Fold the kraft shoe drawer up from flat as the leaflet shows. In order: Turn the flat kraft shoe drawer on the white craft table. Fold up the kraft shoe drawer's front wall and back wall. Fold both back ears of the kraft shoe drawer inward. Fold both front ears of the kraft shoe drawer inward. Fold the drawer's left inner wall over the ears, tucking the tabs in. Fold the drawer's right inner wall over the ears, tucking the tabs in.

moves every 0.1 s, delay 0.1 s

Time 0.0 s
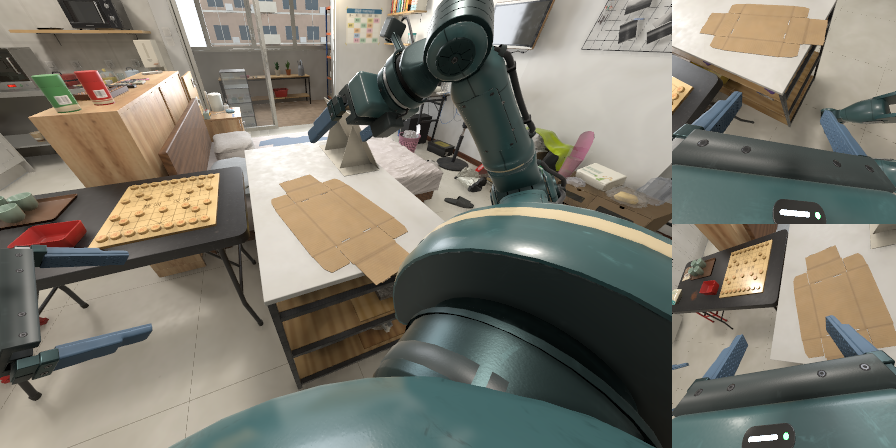C540 R503535355445564553579520558110e584554333 L435564292546564561561527426110e396585210 E455540

hold
B501498497
B504494488
B508487477
B512481466
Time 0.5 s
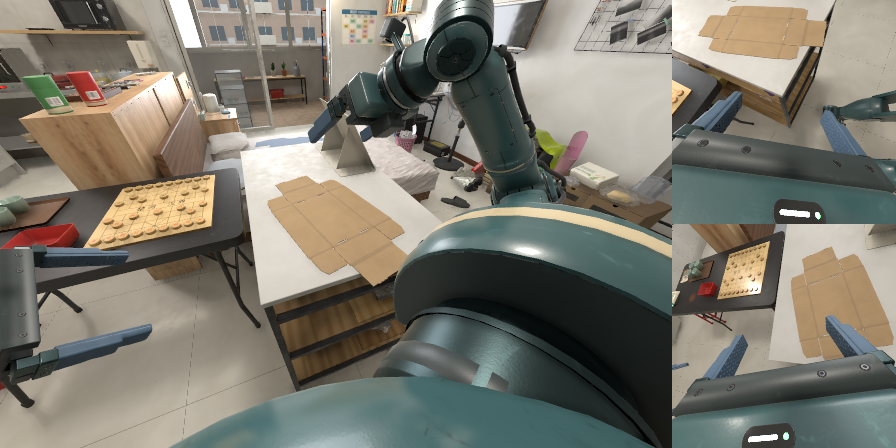C540 R503534355445564554579519558110e583554334 L435564292546564561561527426110e396585209 E455540

B515476456
B517471448
B519467441
B520465438
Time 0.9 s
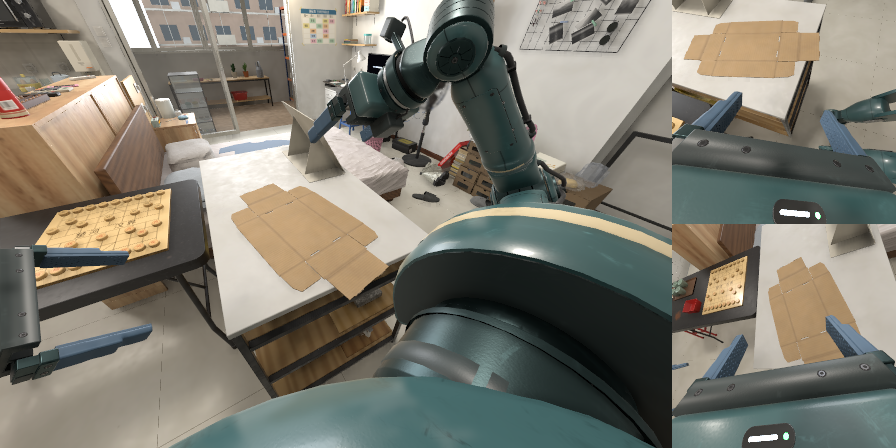C540 R503534355445564554579519558110e582554333 L435564292546564561561527426110e396585206 E455540

B521464435
B521465436
B520466438
B518468443
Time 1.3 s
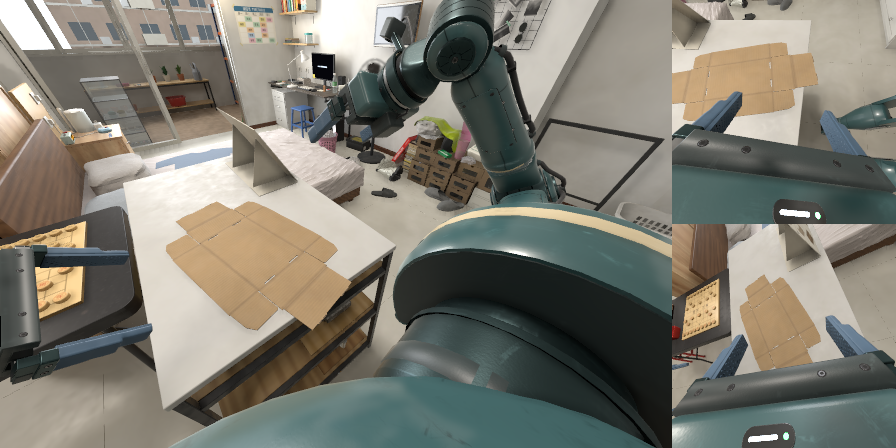C540 R503535355445564553579520558110e584554333 L435564292546564561561527426110e396585210 E455540

B516472449
B514477458
B511483469
B507488479
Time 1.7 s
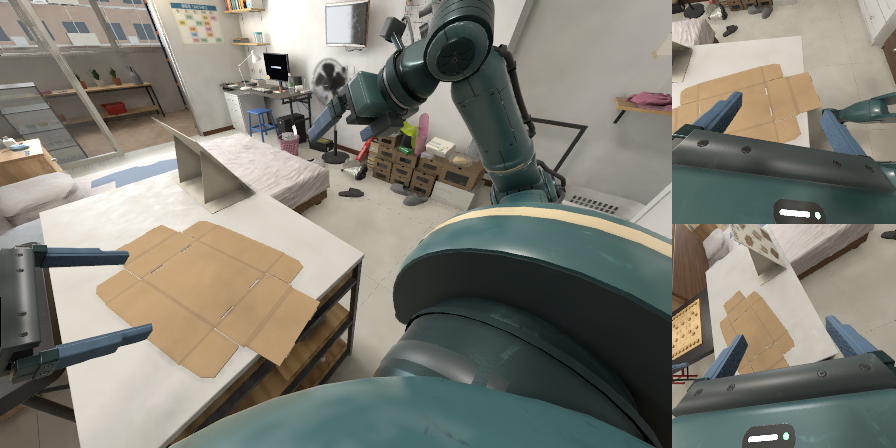C540 R503535355444564553579520558110e583554333 L435564292546565561561527426110e396585208 E455540

B503495490
hold
hold
hold
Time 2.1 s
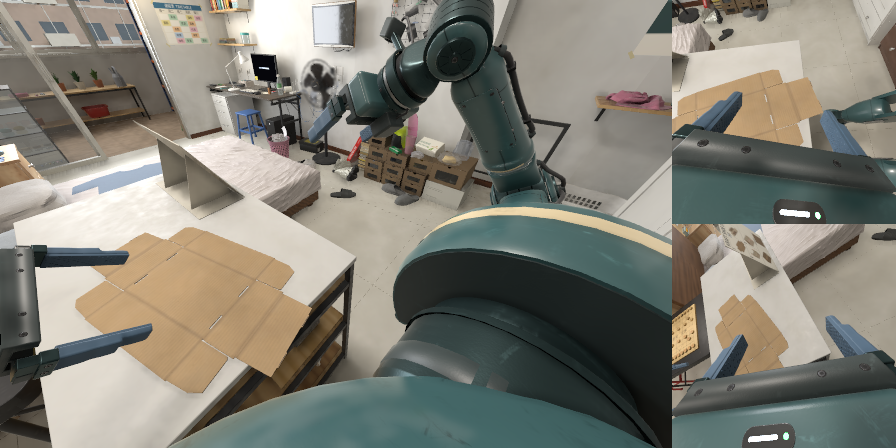C540 R503534355445564553579520558110e584554334 L435564292546564561561527426110e396585211 E455540

hold
hold
hold
E505501
E526505
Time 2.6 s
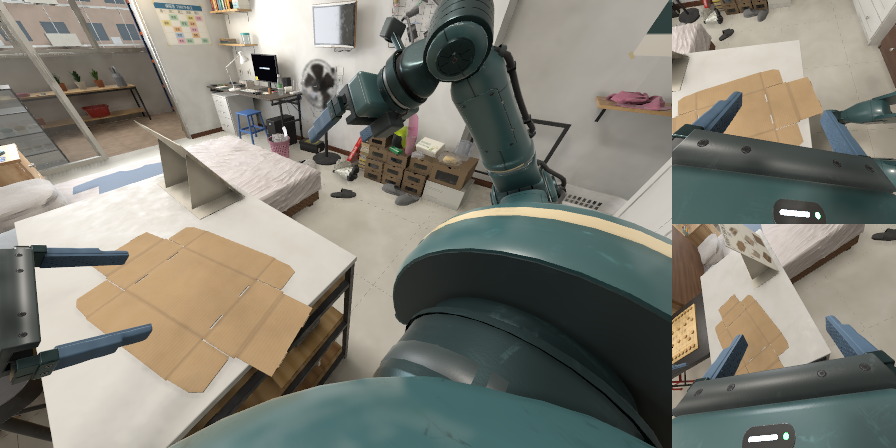C540 R503535355445564553579519558110e584554334 L435564292546564561561527426110e396585210 E455540

E557510
E591516
E614521
E623523
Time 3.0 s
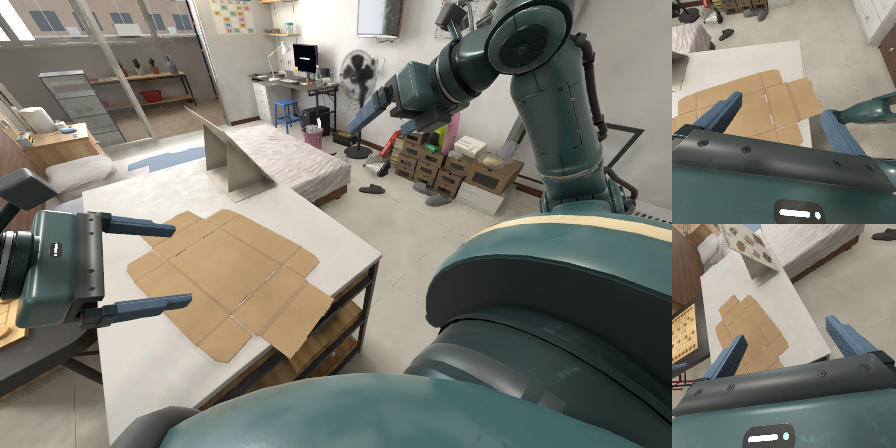C542 R528534353456564563589520542110e603553315 L449563305557564551545527415110e395584232 E467542

E614521
E589516
E554509
hold
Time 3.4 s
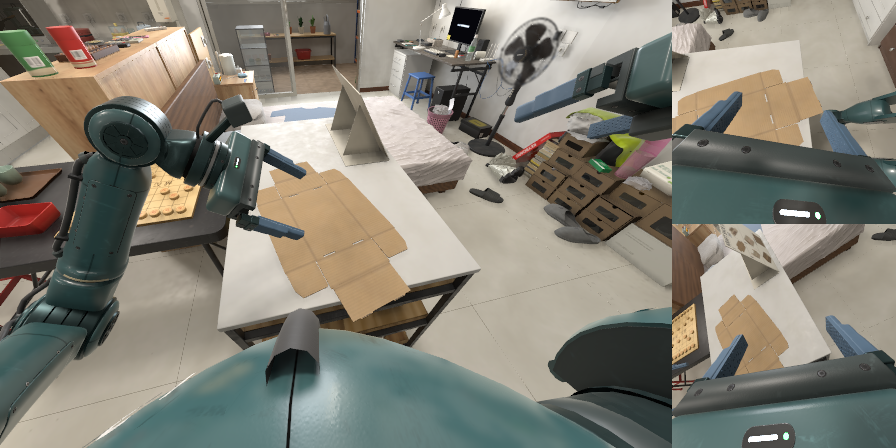C547 R584532326492564576598520495110e632552258 L491561322574564518500527404110e409582283 E495547

hold
hold
hold
hold
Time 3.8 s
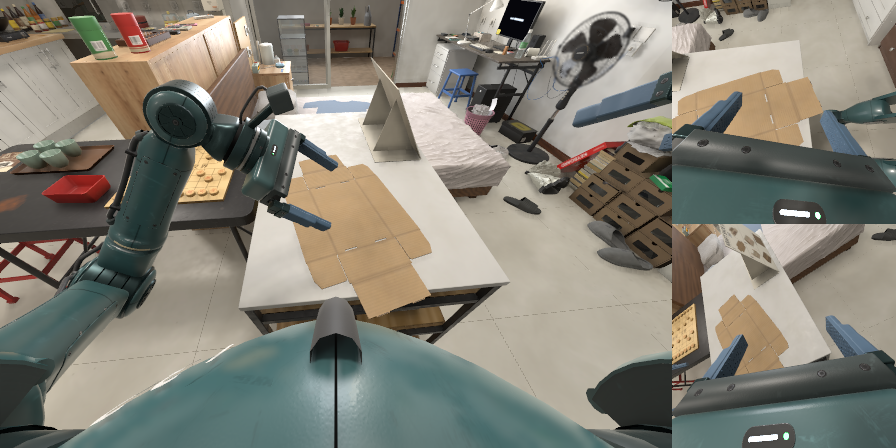C548 R592532319498564577597520486110e634551246 L499561322576564511491527404110e414582291 E500548

hold
R500500505504502503500 L501500507506499499500
R500499511508505505500 L502500514513498499500
R500499516512507507500 L502501520519498499500
R500498519516508508500 L501501525523497500500
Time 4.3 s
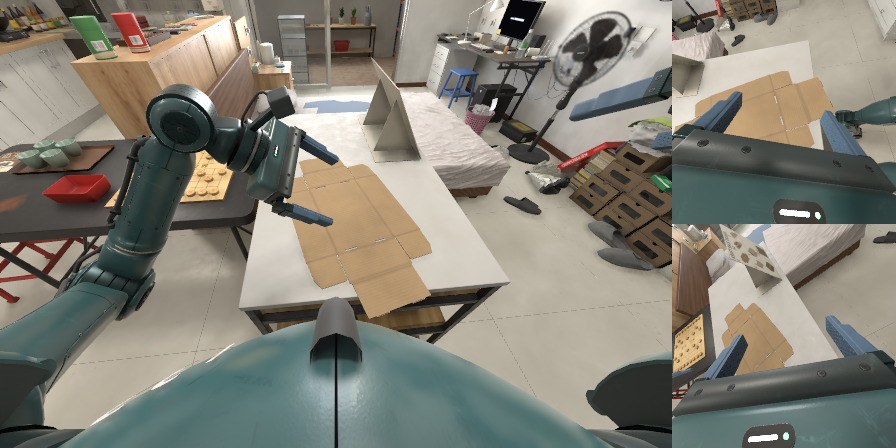C548 R592531322499557582595526483110e633555247 L500561326576561521493540408110e414582291 E500548

R500498521519508509500 L501500529529497502500
R501498523521508509500 L500499533534497504500
R501498525523508508500 L498500535539497508500
R500498525524508506500 L496499536543496513500
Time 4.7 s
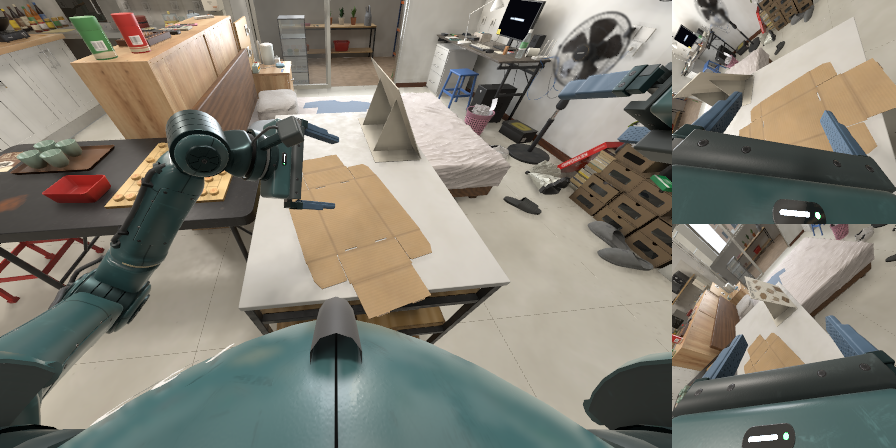C548 R592531332504531595588543482110e628570250 L500561340572548550494576436110e412585287 E500548

R499498525526507503500 L496498537547496519500
R498499523526505501500 L495497535549496524500
R496501519522502499500 L496497527542497524500e494502494
R495501514517500497500 L498498519533498521500e495499497
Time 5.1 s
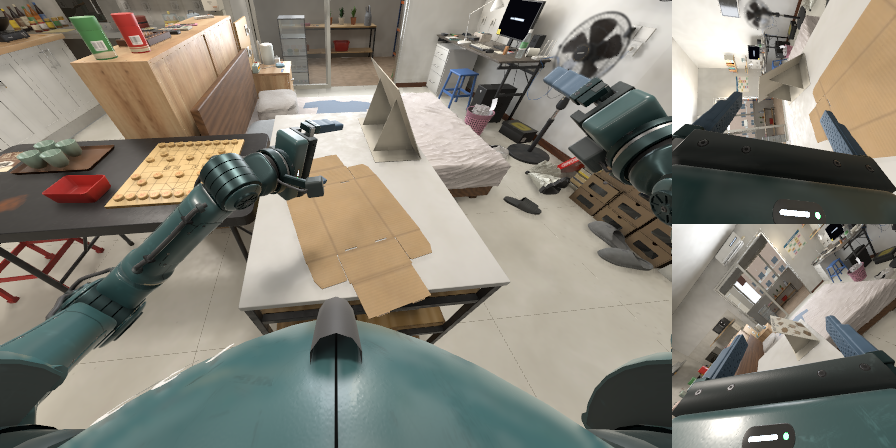C548 R591531342512495599585552492110e616588248 L498560355558521579467595498110e410588283 E500548

R495501511514500496500 L498498516529498520500
R494502511513499496500 L498498515528498520500
R492504511512497494500 L499499513528498521500
R490505510511496493500 L500500512529498523500
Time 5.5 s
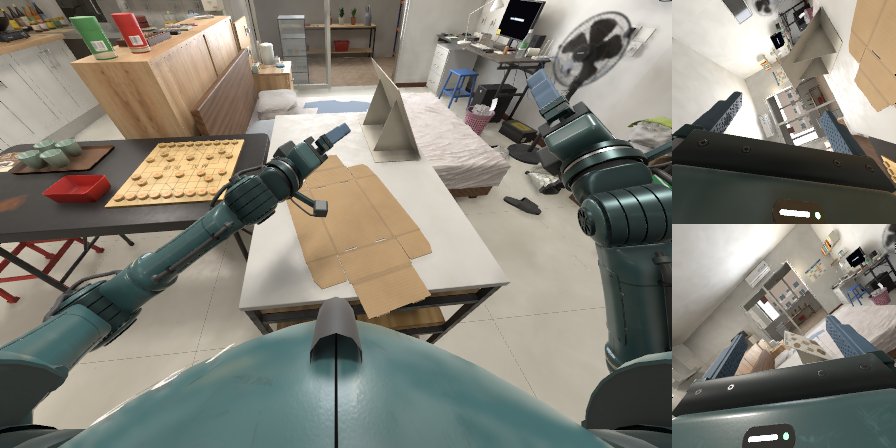C548 R589532348509474596588547504110e605599246 L497559362552501585440572535110e408588282 E500548

R489505510511496492500 L501500512530498525500
R487506511511495491500 L502500511529498526500e500500501
R485509511510494490500 L503501510529499527500e500500501
R484510510508492489500 L504502508530499528500e502502499
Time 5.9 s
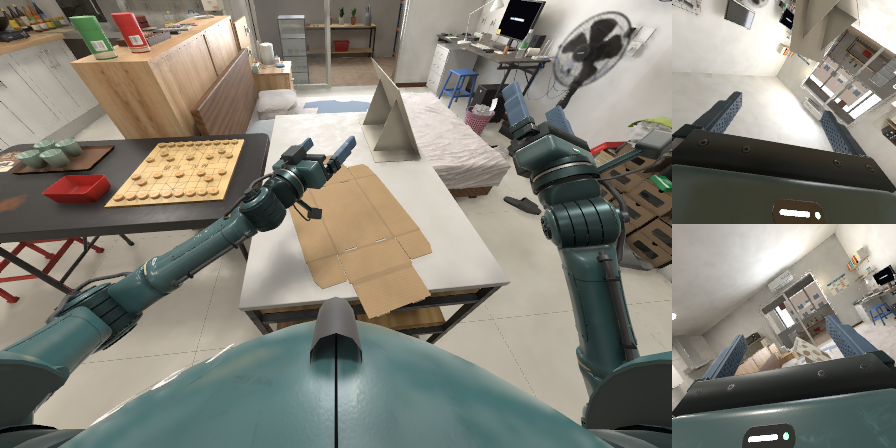C548 R583534353498458591593534517110e599603244 L498559367553483583420523555110e409589281 E500548

R483511509507491488500 L504504507530499528500e506506498
R482512509507491487500 L505504507530499528500
R481515510506491486500 L506506507530500529500
R480517509504490485500 L507508506530500530500
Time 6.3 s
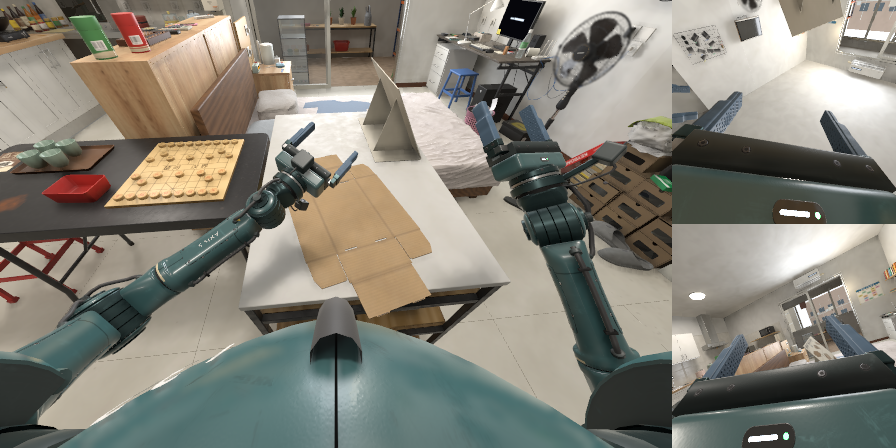C548 R576539357478451584594513532110e602601245 L500560370562472573422463551110e411591281 E500548

R479518509502489485500 L507512505529500531500
R479519509502489484500 L507514505529500531500
R479522509500489483500 L507515505529502531500
R480524508498489482500 L506517504529504531500
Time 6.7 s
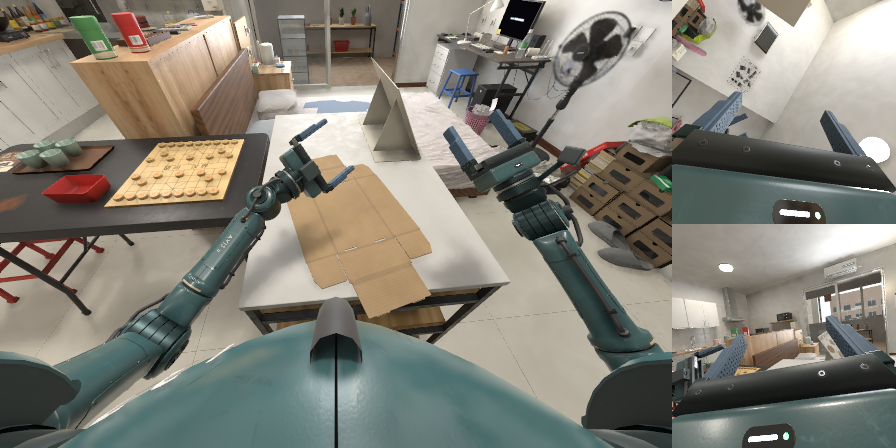C548 R566548361454456577588490546110e610594248 L503566373575474561452415523110e426601276 E500548

R480526507497489482500 L505517504529504531500
R481527507497490481500 L505518505529504531500
R482528506496490481500 L504520505527505531500
R484529506494491481500 L502521505526507531500
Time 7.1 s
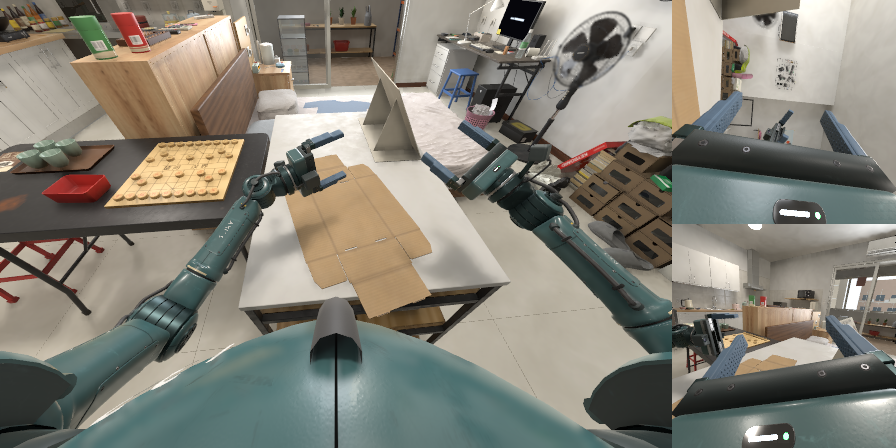C548 R558559364433475569574469560110e619583254 L506574375587489548497401483110e428598281 E500548

R486531506493491480500e513466519 L500523506525507531500
R487531505493492479500e509467521 L500523506525507530500
R489531504493493480500e506471520 L498523506523509529500
R491532504492494480500 L495524507521510529500
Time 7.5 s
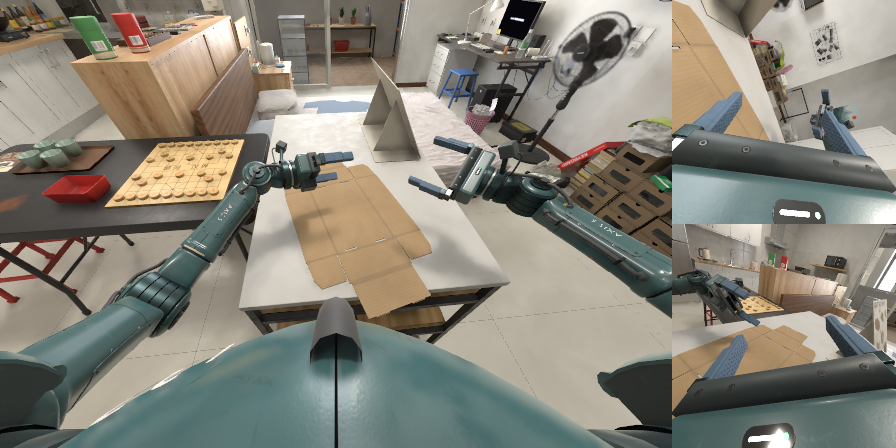C548 R551572367421503561554456572110e624570263 L506584377591515539535423447110e426591288 E500548

R493532504492494479500 L494524508519510529500
R493531504492495479500 L494523507519510529500
R495530503491496480500 L492522507517510528500
R498528503492497481500 L490521508515511526500
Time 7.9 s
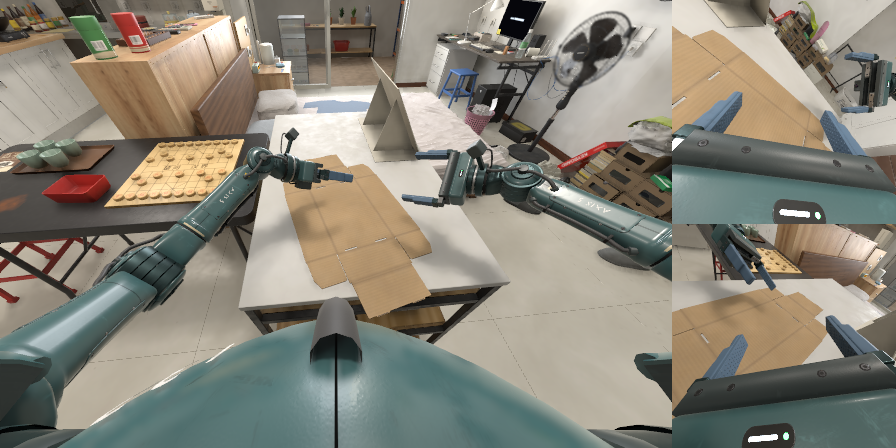C548 R548584369421531553535452580110e624559271 L504593380585540534550457425110e424583295 E500548

R499527503492498481500 L490519508514511526500
R500529503492498479500 L489520508513511527500
R503534504490499474500 L484524510514514533500
R506537505489501470500 L478526512514518539500
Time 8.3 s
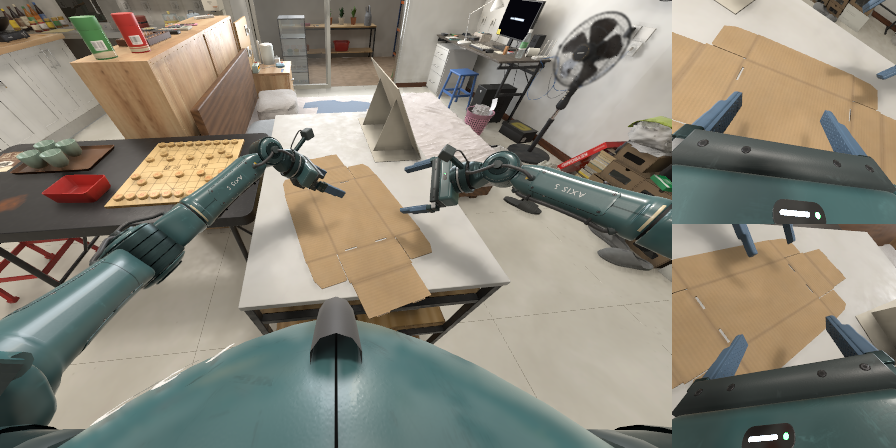C548 R548598370436563544516455588110e620553280 L498603384566568532544500410110e425575301 E500548

R509534506491503470500 L476523513512518539500
R511528505493504473500 L477519512509515535500
R510521504494504477500 L481513509506512529500
R508515503496503482500 L485509507503508522500
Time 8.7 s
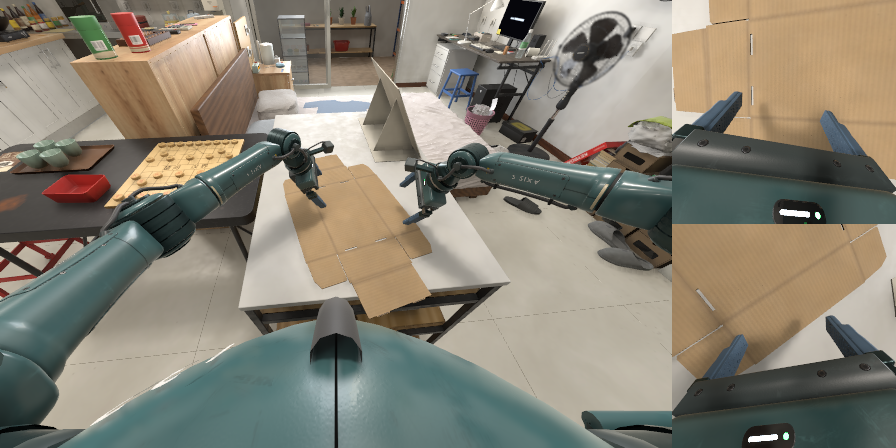C548 R552612373470589536502463593110e611547292 L488613390529590533510532406110e432564307 E500548

R504510501498502490500 L492508504501504512500
R502508500 L498507501
R500506500 L500506499
R499505500 L501505499
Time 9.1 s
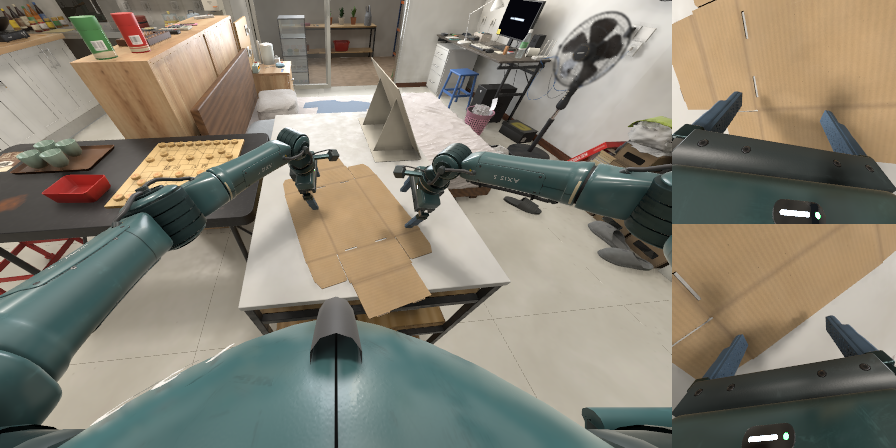C548 R554616373483593534500466594110e606546296 L485616391517593534500534406110e437561309 E500548

R499505500 L500505500
R500505500 L500505500
R500504500 L500505500
R500504500 L500504500
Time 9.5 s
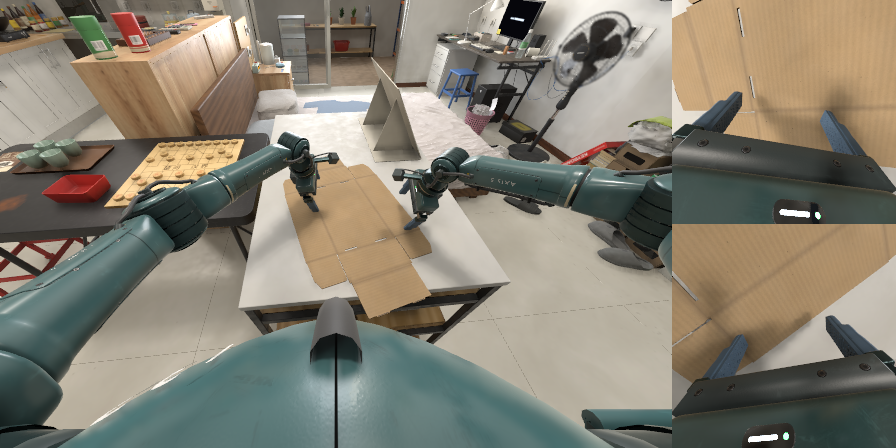C548 R553618373483593534500466594110e606547296 L485618391517593533500534406110e437562308 E500548

L500503500
hold
hold
R501504501 L500504493
R503505503 L499504485
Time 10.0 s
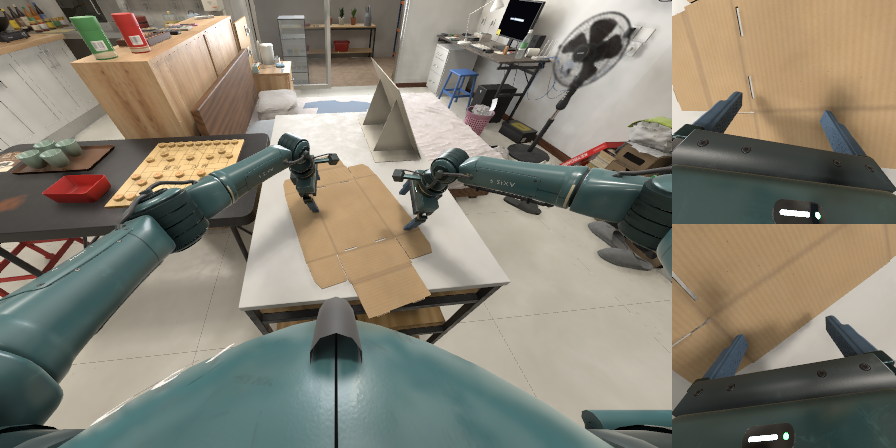C548 R553618374483593533500466594110e605547297 L485619391517593533500534406110e437563309 E500548

R504505506 L499505477
R504505508 L500506472e476514490
R503505510 L500506467
R502505511 L501506463
